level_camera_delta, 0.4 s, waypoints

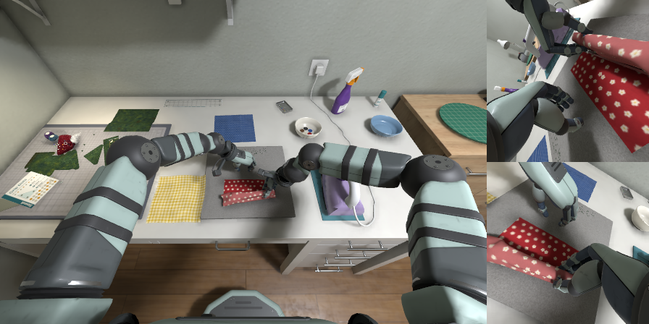R 79 646 366, -38 87 -31, 11 37 92, 13, tips 10 19 105, 18 44 106, 3 43 106, -11 39 103. L 2 653 470, 0 99 16, -100 1 -6, 30, tips 13 -18 104, 18 -60 105, 3 -61 105, -11 -62 102. Base. Head 0 52. Camera 816, 0 79 61, 100 0 0

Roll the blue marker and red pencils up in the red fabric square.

R500500505488501502488t504520495i499489496m501495497r500501500 L500500500500500500501t500500500i500500500m500500500r500500500 B500500500
